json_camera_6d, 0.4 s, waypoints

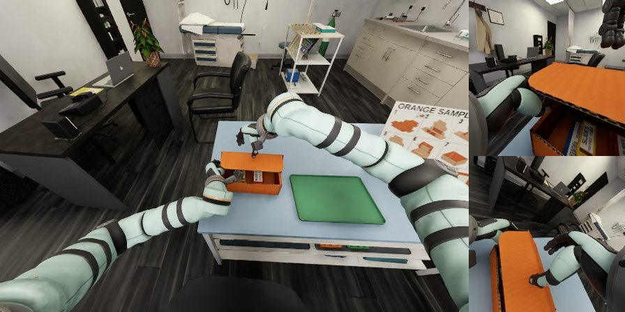R 41 -24 509, -4 67 74, -56 -63 54, 55, tips 12 6 104, 18 73 105, 4 73 105. L -44 44 595, 39 -3 92, 76 58 -30, 0, tips 14 -40 102, 18 -56 104, 4 -49 104. Base. Head 4 40. Camera 577, -1 -67 -74
{"right": {"position": [0.041, -0.024, 0.509], "rotation": [-0.825, 0.392, -0.407, -0.563, -0.628, 0.538], "gripper": 0.055, "thumb": [0.012, 0.006, 0.104], "index": [0.018, 0.073, 0.105], "middle": [0.004, 0.073, 0.105]}, "left": {"position": [-0.044, 0.044, 0.595], "rotation": [0.522, -0.815, -0.253, 0.758, 0.579, -0.300], "gripper": 0.000, "thumb": [0.014, -0.040, 0.102], "index": [0.018, -0.056, 0.104], "middle": [0.004, -0.049, 0.104]}, "base": [0.000, 0.000, 0.000], "head": [0.078, 0.691]}

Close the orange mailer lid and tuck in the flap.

{"right": {"position": [0.000, -0.005, 0.521], "rotation": [-0.753, 0.491, -0.438, -0.651, -0.651, 0.389], "gripper": 0.054, "thumb": [0.012, 0.006, 0.104], "index": [0.018, 0.073, 0.105], "middle": [0.004, 0.073, 0.105]}, "left": {"position": [-0.044, 0.044, 0.596], "rotation": [0.522, -0.814, -0.255, 0.756, 0.580, -0.303], "gripper": 0.000, "thumb": [0.008, -0.049, 0.098], "index": [0.017, -0.049, 0.102], "middle": [0.004, -0.043, 0.102]}, "base": [0.000, 0.000, 0.000], "head": [0.077, 0.691]}
